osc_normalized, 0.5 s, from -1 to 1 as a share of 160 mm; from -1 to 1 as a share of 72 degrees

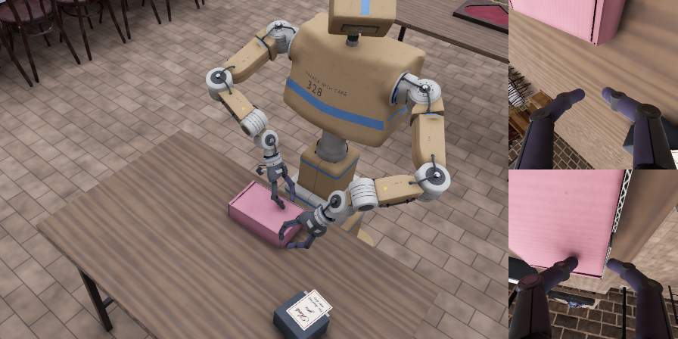R 363 42 79, 13 56 -82, -99 -1 -16, 37, tips 0 -28 146, 0 26 146. L 530 160 125, 38 -48 -79, -20 79 -57, 21, tips 0 19 146, 0 -19 146. Base. Camera 1274 591 1282, -56 -43 -71, -64 77 3

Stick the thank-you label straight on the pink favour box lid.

[0.163, -0.238, 0.258, 0.013, 0.062, 0.006, 0.57, 0.000, 0.033, -0.004, 0.000, -0.032, -0.004, -0.002, 0.483, -0.020, -0.012, -0.125, 0.368, 0.60, 0.000, 0.006, 0.000, 0.000, 0.000, 0.000, 0.000, 0.000, 0.000]
